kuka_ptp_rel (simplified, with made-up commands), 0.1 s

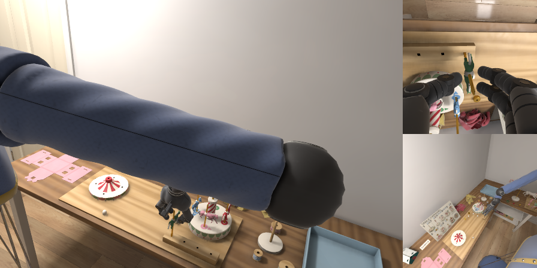R joints 78 62 -113 122 -42 -25 35, 592 -276 899, 23 23 -94, -25 95 17, 25, tips 0 -25 177, 15 23 178, -15 23 178. Torso joints 896. Base. Camera 16 -803 1645, 71 54 -45, 64 -76 10

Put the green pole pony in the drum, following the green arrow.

PTP_REL {A1 -0.53, A2 -0.14, A3 -0.02, A4 -0.36, A5 0.52, A6 -0.17, A7 -0.44}
GRIP(24.8)
